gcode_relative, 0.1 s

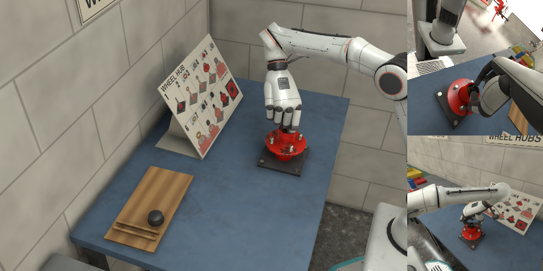R 518 -122 137, -2 0 -100, -54 84 2, 10, tips 23 43 155, 25 86 157, 9 64 89, -14 61 79, -31 60 72. Base. Camera 263 965 1015, 35 -68 -64, -90 -44 -3

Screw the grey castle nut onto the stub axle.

G91 G1 X-0.2 Y0.2 Z0.4 A0.0 B0.0 C0.0 S0.0
